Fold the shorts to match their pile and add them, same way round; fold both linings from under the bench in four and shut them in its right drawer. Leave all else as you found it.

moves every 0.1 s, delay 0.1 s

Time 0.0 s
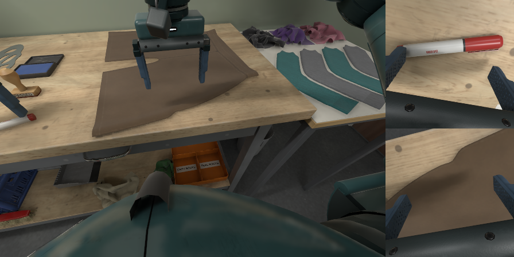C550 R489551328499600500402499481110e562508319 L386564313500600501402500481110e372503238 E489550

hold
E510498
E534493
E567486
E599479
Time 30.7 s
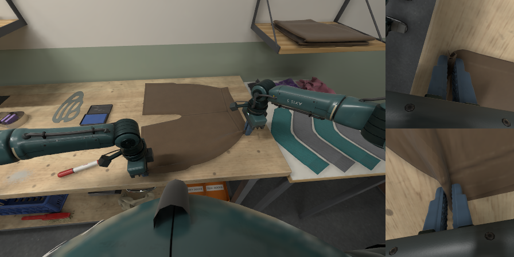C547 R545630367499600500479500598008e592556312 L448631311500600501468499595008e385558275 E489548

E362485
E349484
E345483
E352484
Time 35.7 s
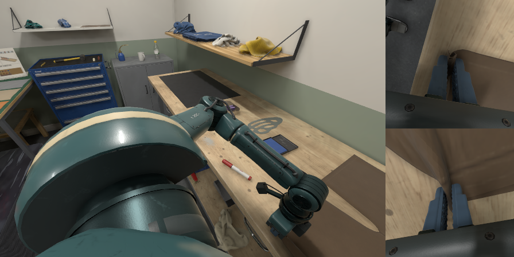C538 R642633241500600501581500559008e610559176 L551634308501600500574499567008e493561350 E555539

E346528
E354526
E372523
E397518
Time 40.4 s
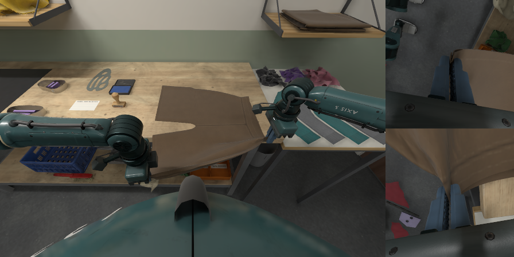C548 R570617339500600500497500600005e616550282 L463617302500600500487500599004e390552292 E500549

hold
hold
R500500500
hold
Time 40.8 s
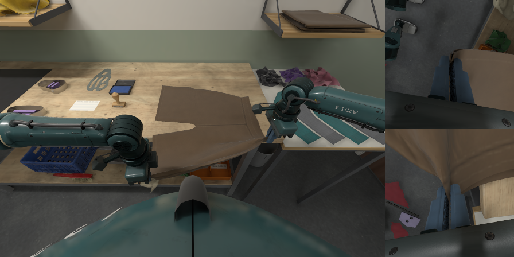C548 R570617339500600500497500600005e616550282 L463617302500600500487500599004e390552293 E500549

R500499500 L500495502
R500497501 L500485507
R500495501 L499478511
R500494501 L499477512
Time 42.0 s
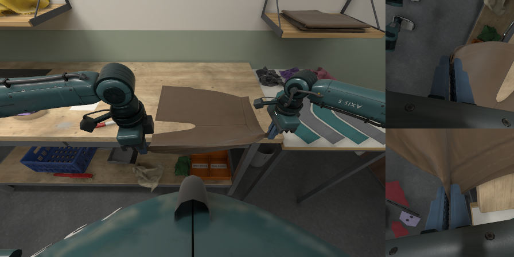C548 R570612340500600500497500600005e616548283 L463594315500600500487500599004e391541295 E500549

R500495502 L499482517
R500495502 L499483517
R500495503e499500501 L500483517e505489504
R500496503e498498503 L499483517
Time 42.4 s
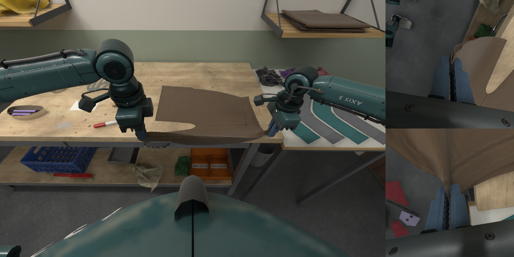C548 R570610341500600500497500600005e616547284 L462587322500600500487500599004e392538297 E500549

R500496503 L499485519
R500496504 L500488522500502500500
R500496505 L499489524500504500500
R500496506 L499490525500504500500
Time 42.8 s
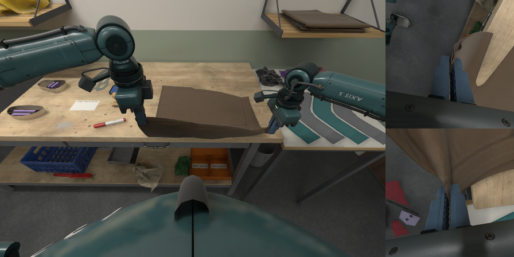C548 R570608343500600500497500600005e615546285 L462580332500600500489500599004e396534299 E500549

R499496506 L499491525500503500500
R500496505 L499491524500503500500
R501497504 L500492519501503500500
hold
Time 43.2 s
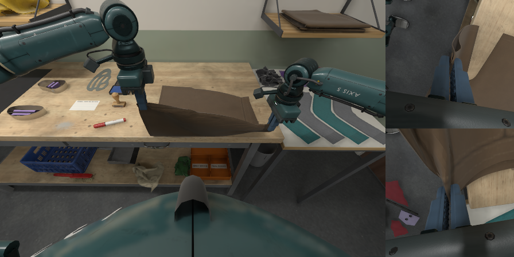C548 R569606346500600500497500600005e614546286 L462576342500600499494501600004e400533302 E500549

hold
L499500500
hold
hold
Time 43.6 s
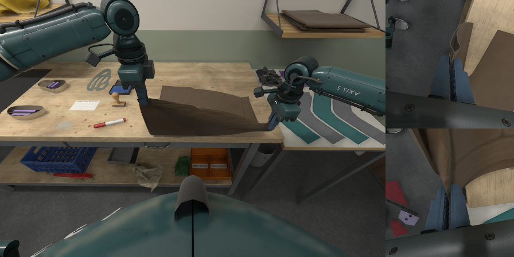C548 R569606346500600500497500600005e614546286 L462576343500600500495500600004e400533302 E500549

B505500500
B516500500
B531500500
B544500500
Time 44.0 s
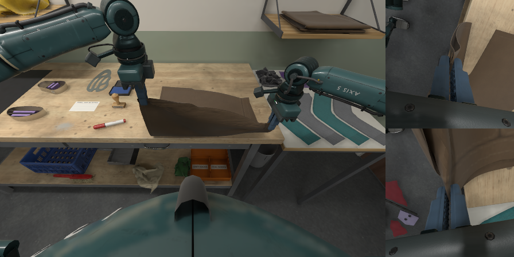C548 R570606346500600500497500600005e614546287 L462575344500600501495499600004e400533303 E500549

B553500500
B558500500
B560500500
B559500500
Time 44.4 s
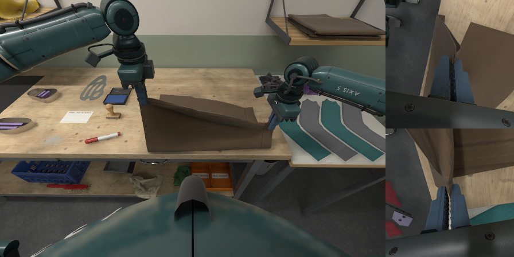C548 R570606346500600500497500600005e614546290 L462576343500600500495500600004e400533306 E500549

R500500500 B554500500
B544500500
B532500500
B519500500
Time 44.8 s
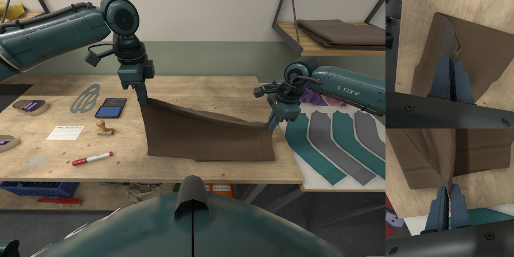C549 R569606346500600499497501600005e614546287 L462576343500600500495500600004e400533303 E500549

hold
hold
hold
hold
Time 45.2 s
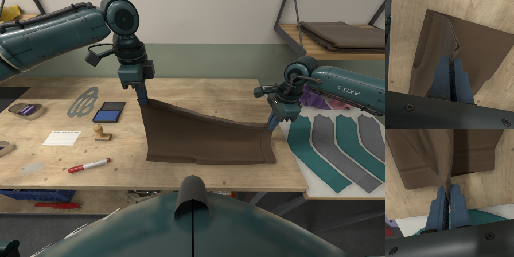C548 R569606346500600500497500600005e614546286 L462576343500600500495500600004e400533302 E500549

hold
hold
hold
hold
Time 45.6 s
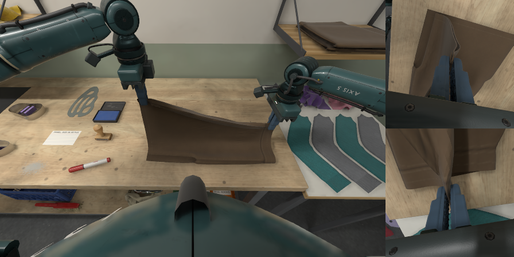C548 R569606346500600500497500600005e614546286 L462576343500600500495500600004e400533302 E500549

hold
hold
hold
hold
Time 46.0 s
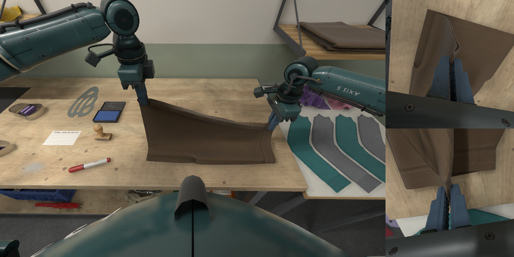C548 R569606346500600500497500600005e614546286 L462576343500600500495500600004e400533302 E500549

hold
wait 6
R500503502 L499506508
R500505505 L499512516500501500500
R500507507 L499515520
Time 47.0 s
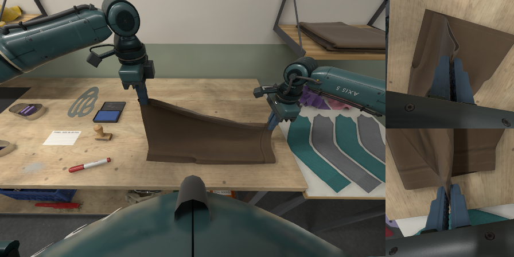C548 R569607347500600500497500600005e613547287 L461578347500600500495500600004e402534303 E500549

R500507506 L499514520500501500500
R500507505 L499514519
R500506506 L499514519501501500500
R500506506 L499514519
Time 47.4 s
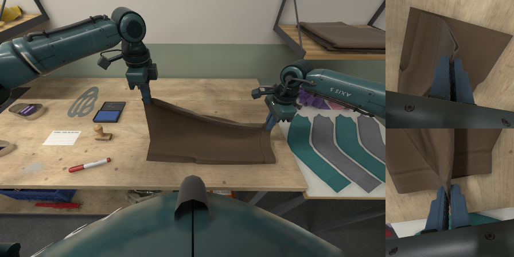C548 R569610350500600500497500600005e612548289 L461584355500600500496500600004e406537305 E500549

R499506506 L499514519500501500500
R500506506 L499514519500501500500
R500507506 L499515519
R500508505501499500500 L499518518501501500500
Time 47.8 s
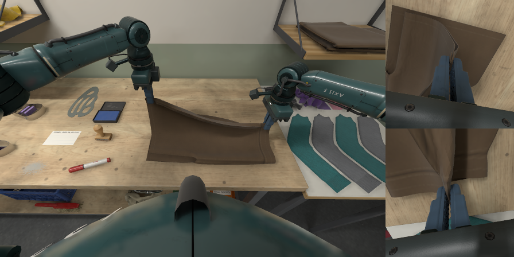C548 R569613352500600500497500600005e610549290 L460591364500600500498500600004e411540308 E500549

R500508505 L499521517503502500500
R500508504 L499522516
R500508504 L498522516503501500500
R500508505500499500500 L499522517503501500500
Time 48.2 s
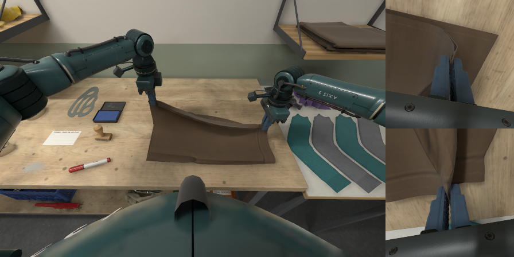C548 R569617354500600500496500600005e608551291 L460600371500600503500497600004e416544309 E500549

R499508505 L499523516503501500500e512507504
R499509504 L499523516503501500500
R500509504 L499522516503501500500
R500508504 L500523513502501500500
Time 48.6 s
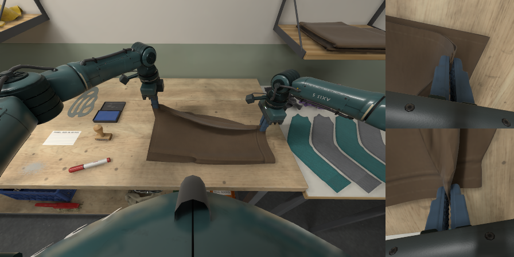C548 R569620356500600500495500600005e606552293 L459610378500600507501493600004e422548310 E500549

R500507503 L500523510502501501500
R500508502 L499523509502501501500
R500508502 L500523509502501500500
R500508503 L500523509502501500500
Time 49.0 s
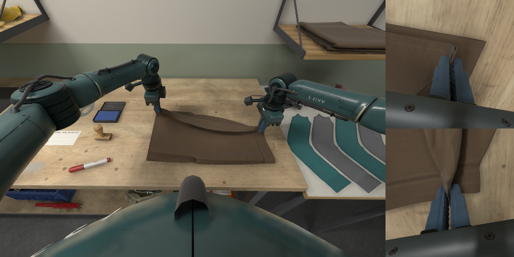C548 R569624357500600500495500600005e605554294 L459621382500600509502491600004e428553311 E500549

R500507503 L500522508502501500500
R500505501 L500513505
hold
L499500500
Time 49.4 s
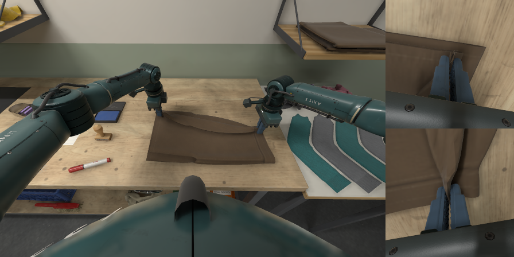C548 R569626358500600500495500600005e604555294 L459627385500599511503489599004e432556311 E500549

hold
hold
hold
R501500500500499500540 L500500500500500500540
R501500501500499500540 L500500500500500500540
